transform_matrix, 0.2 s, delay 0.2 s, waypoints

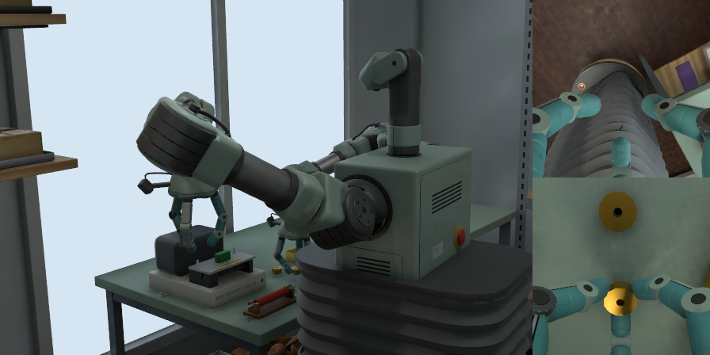R 443 -237 29, 0 0 -100, -62 -79 0, 22, tips 0 -20 145, 16 9 145, -16 9 146. L 311 301 267, 0 0 -100, 99 -10 0, 42, tips 0 29 147, 25 -14 147, -25 -15 147. Base. Camera -576 1279 658, 58 -79 -20, -81 -59 -3
right matrix: 0.785 -0.619 0.000 0.443 -0.619 -0.785 0.002 -0.237 -0.001 -0.001 -1.000 0.029; gripper: 0.022; thumb: 0.000 -0.020 0.145; index: 0.016 0.009 0.145; middle: -0.016 0.009 0.146
left matrix: 0.101 0.995 0.002 0.311 0.995 -0.101 -0.004 0.301 -0.004 0.002 -1.000 0.267; gripper: 0.042; thumb: 0.000 0.029 0.147; index: 0.025 -0.014 0.147; middle: -0.025 -0.015 0.147
base: 0.000 0.000 0.000

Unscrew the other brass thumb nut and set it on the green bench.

right matrix: 0.783 -0.623 0.002 0.443 -0.623 -0.783 0.002 -0.236 0.001 -0.002 -1.000 0.015; gripper: 0.007; thumb: 0.000 -0.011 0.142; index: 0.006 0.003 0.140; middle: -0.008 0.003 0.142
left matrix: 0.101 0.995 0.001 0.311 0.995 -0.101 -0.004 0.301 -0.004 0.002 -1.000 0.267; middle: -0.025 -0.014 0.147
